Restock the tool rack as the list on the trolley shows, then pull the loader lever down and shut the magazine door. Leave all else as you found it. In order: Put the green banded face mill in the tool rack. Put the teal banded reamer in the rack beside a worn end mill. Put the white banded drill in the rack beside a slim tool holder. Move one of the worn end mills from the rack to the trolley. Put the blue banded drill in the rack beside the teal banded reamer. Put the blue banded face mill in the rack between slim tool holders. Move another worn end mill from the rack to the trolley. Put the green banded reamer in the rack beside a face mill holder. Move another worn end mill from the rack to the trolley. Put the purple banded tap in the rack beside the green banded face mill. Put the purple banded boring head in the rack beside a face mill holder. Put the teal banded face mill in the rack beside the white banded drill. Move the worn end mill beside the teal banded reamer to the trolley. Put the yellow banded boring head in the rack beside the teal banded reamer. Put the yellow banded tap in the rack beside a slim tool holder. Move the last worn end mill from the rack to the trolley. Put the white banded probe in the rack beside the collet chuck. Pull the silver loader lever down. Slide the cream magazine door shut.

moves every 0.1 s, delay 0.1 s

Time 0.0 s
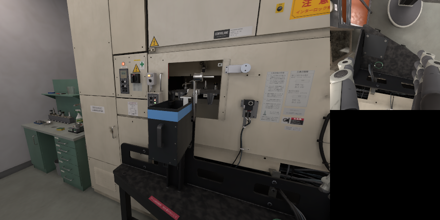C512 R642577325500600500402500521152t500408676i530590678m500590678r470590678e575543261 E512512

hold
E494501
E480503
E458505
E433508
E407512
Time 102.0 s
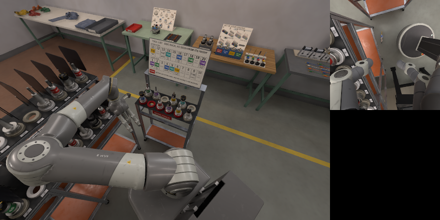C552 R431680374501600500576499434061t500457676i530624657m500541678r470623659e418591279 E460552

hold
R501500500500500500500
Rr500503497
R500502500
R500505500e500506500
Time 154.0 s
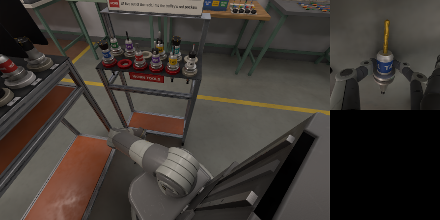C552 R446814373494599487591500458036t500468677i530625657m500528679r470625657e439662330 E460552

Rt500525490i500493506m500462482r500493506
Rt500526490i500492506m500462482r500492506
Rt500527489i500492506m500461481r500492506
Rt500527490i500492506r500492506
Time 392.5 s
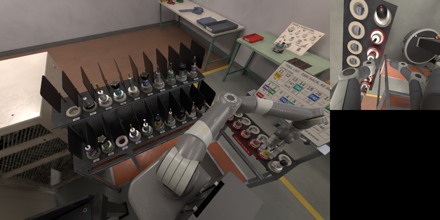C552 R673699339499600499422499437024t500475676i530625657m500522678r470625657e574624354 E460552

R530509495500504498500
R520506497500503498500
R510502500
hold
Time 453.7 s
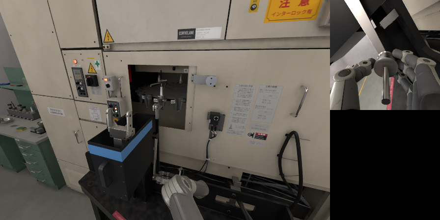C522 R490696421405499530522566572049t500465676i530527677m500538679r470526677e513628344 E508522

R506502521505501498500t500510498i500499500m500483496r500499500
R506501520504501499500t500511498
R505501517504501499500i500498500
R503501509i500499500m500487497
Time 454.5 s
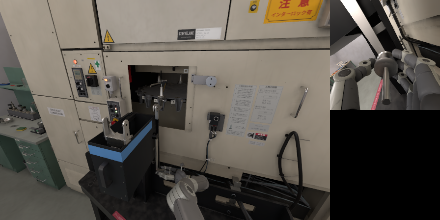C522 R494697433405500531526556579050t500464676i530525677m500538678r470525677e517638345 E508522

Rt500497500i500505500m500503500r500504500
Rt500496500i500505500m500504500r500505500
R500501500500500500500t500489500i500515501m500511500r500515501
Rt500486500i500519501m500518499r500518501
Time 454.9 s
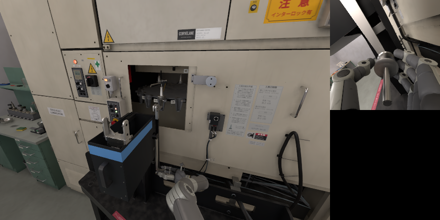C522 R494697433405500532526556578056t500461676i530530677m500541679r470530677e517638345 E508522

Ri500517501m500519499r500522501
R502502502m500516498r500521500
Rr500518499
R507503503m500508498r500516499
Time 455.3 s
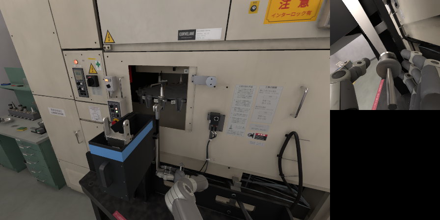C522 R493697433405501532527556578084t500449676i530548678m500556678r470546679e516637346 E508522

R516504501
R528504497m500504499r500513498
R544504493m500504499
R557503489m500503499
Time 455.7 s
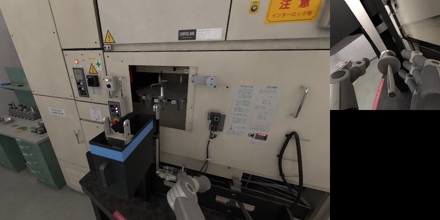C522 R499696431405500532527556578086t500448676i530549678m500558678r470551679e518636346 E508522

R565499487m500503499r500510498
R565491486501500500500m500502499
R556472488503503500500m500501500
R541453490504506500500m500496501r500509498
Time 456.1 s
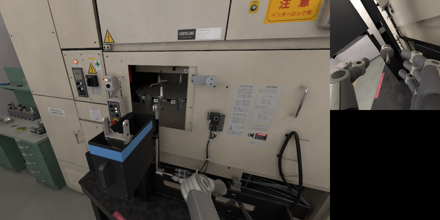C522 R522694423406500535528558576088t500448676i530549678m500559677r470551678e532630348 E508522

R529441490504508499500m500492501
R520438488503508499500m500491501r500494501
R517435488503508499500r500491501
R518435488502509500500r500491501
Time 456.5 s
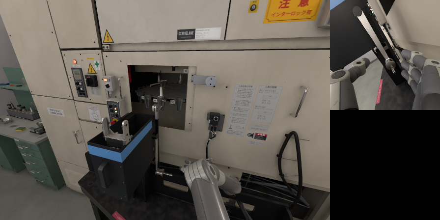C522 R535669419412500548540555573080t500448676i530549678m500552678r470557677e534607345 E508522

R519436488501509501500
R520436488502509501500
R521436489502510500500
R520436489502510500500
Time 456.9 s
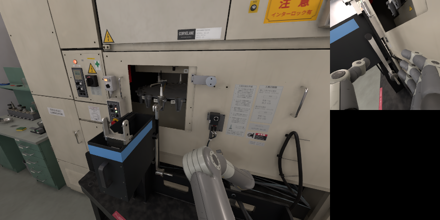C522 R543641414421499561551553567078t500448676i530549678m500550678r470550678e530584336 E508522

R518436489501510501500
R518436489501510501500
R519437489502510500500
R519437489502510500500
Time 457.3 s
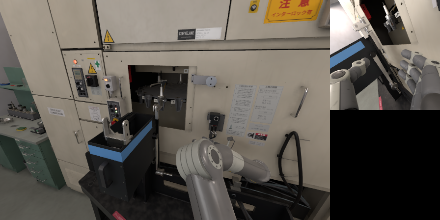C522 R552613410432498573562552559078t500448676i530549678m500550678r470550678e523567322 E508522

R519437489502510501500
R519438490502510501500e482485473
R519438490502510500500
R518437490502510500500
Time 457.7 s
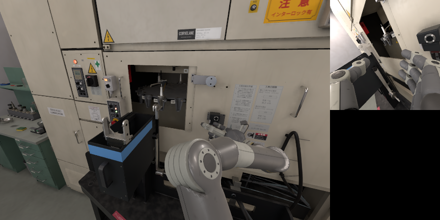C522 R561585405444497583570551549078t500448676i530549678m500550678r470550678e516557309 E508522

R518436490502511501500
R519437489502511501500
R519437490503510500500
R518439491503510500500
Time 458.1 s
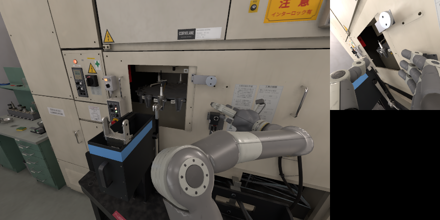C522 R570557401458495591577551538078t500448676i530549678m500550678r470550678e508555301 E508522

R517444491502510501500
R514451492502509501500
R510464494502506500500
R507478497501504500500
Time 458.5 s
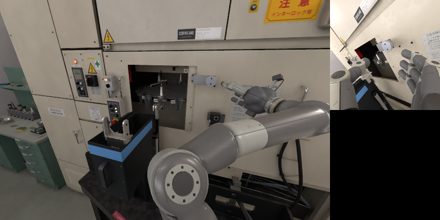C522 R577533397471493595582550528078t500448676i530549678m500550678r470550678e505555299 E508522

R504490499
R501497500
R500500500
hold
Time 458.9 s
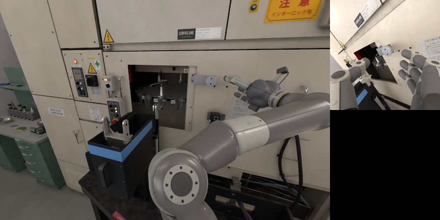C522 R578529397473493596582550527078t500448676i530549678m500550678r470550678e505555299 E508522

hold
R500500502
R498499509
R495499519e500508512
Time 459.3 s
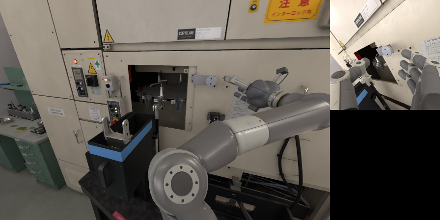C522 R578529397473492596582550527078t500448676i530549678m500550678r470550678e505555299 E508522

R491498535
R488497550
R486496556
R486496554501500500500
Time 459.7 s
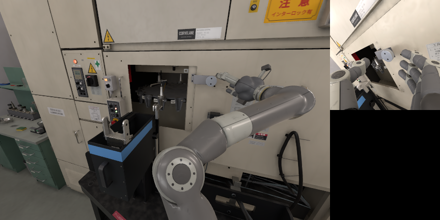C522 R574528414473493596582550527078t500448676i530549678m500550678r470550678e506560307 E508522

R484497542
R482498528501500501500
R479499516
R475499510500499500500
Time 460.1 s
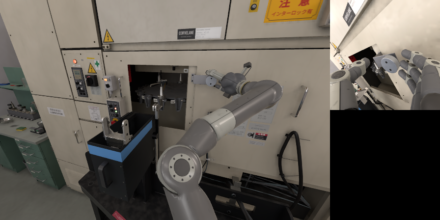C522 R566527431472492596582550528078t500448676i530549678m500550678r470550678e508566315 E508522

R465499511
R450500517500497500500
R437501521501496500500m500495500r500493501
R432501523501495500500m500493500r500491501
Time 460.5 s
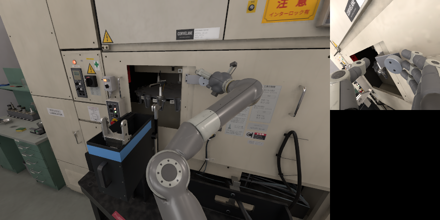C522 R552526436471493595582550528083t500448676i530549678m500555678r470556678e500570315 E508522

R435501522m500492500r500490501e478518500
R439500520501496501500m500492500r500490500e480518500
R440499518501496501500m500492500r500491500e484515500
R439499518501495501500r500491500e486514500
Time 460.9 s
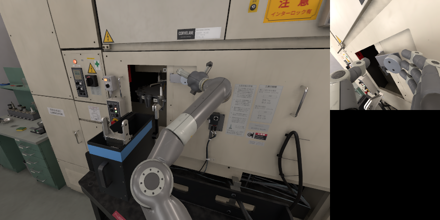C522 R527527444467493594581550532080t500448676i530549678m500552678r470553678e491577315 E508522

R438499518m500492500r500490499
R437499518501496501500r500489499
R437499518501495501500m500492500
R437499517501495500500r500489499
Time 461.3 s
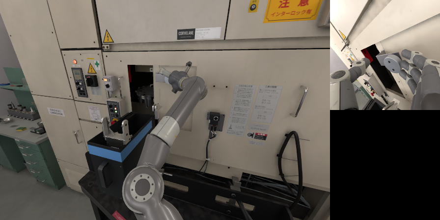C522 R504527451464493593579550535080t500448676i530549678m500551678r470552678e486583315 E508522

R438499516501496501500m500492500
R438498516501496501500m500492500r500489499
R440498515501496501500
R446499513501496501500
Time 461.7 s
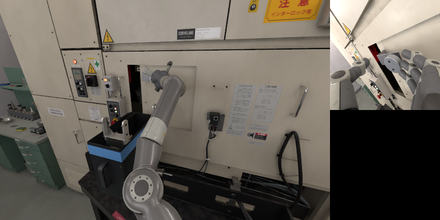C522 R480527459460493591578550538079t500448676i530549678m500551678r470551678e485587317 E508522

R459499508m500491500
R470498504r500490500
R478497503501498501500m500493500
R480498503r500493500
